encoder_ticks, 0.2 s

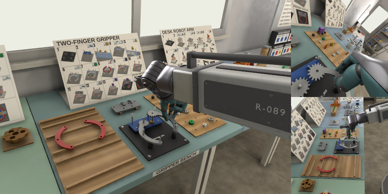R joints -9 78 50 -39 -74 93, 612 -24 70, 3 -2 -100, 28 -96 2, 11, tips 15 34 122, 23 61 123, 6 60 123, -8 28 65, -17 31 56. Torso joints 637. Base. Camera 83 401 510, 75 -45 -48, -49 -87 5
1946,2930,50,1599,1201,3106,11,15,34,122,23,61,123,6,60,123,-8,28,65,-17,31,56,637,0,0,2048

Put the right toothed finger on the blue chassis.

1945,2925,50,1598,1205,3110,0,16,46,117,22,56,121,6,54,121,-8,28,64,-16,31,57,637,0,0,2048
